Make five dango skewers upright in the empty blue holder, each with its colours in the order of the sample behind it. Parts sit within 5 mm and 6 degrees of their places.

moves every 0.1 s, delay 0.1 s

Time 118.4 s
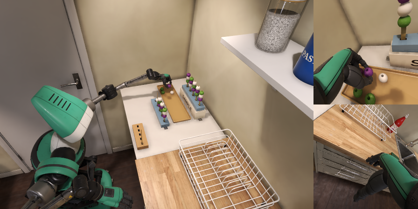C542 R458725342501600500600499509096t515488623i521606624m504606625r487607622l472604602e363705302 L526737574540592498442523422015t515476624i516437626m507456568r490459560l479460555e414729539

L477473463500510500500
L476474461499511500500
L476474461499511500500t501493499i501506499
L476474461499511501500i501507498r500499499l500500499
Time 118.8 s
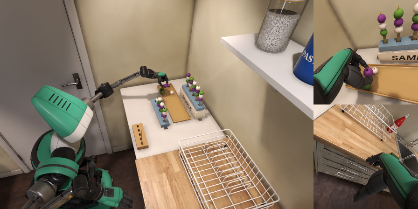C542 R458725342501600500600499509096t515488623i521606624m504606625r487607622l472604602e363705302 L517726558540591492432524431015t515476624i516437626m507456568r490459560l479460555e406729544

L476474461500512501500t501492498m500500498r500499498
L477474461500512500500i501508497l500499498e490492505
L478475464499511500500t500491498i501507498m500499498r500499498
L480478468499509501500
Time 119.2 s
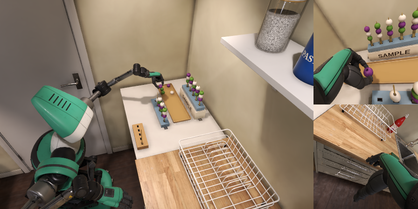C542 R458725342501600500600499509096t515488623i521606624m504606625r487607622l472604602e363705302 L507715542538591486422524443014t515476624i516438625m507456566r490458559l478459553e401727547

L485483476499507501500t500492499m500499499
L490489484499505500500t500493499
L495495492t500494499i500506499
L498498498500501500500t500495499i500505499m500501501r500501501l500501501
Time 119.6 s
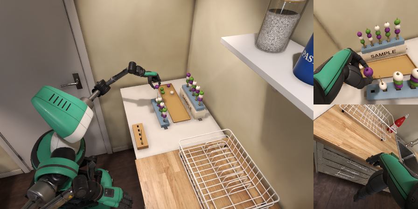C542 R458725342501600500600499509096t515488623i521606624m504606625r487607622l472604602e363705302 L502709533536591482417523450015t515476624i516437626m507455565r490458558l478459553e400725547

Lm499501502r500501502
hold
L501500498m500500502l501500501
L503500492499500501500
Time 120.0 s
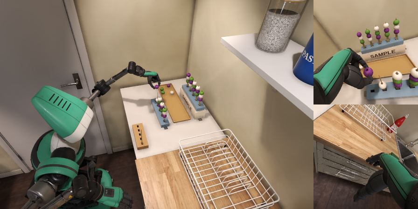C542 R458725342501600500600499509096t515488623i521606624m504606625r487607622l472604602e363705302 L501709532536591482417523450015t515476624i515437626m506456566r490459559l478460554e400725547

L504500485499500502500
L504501484
L503502487
L502503493
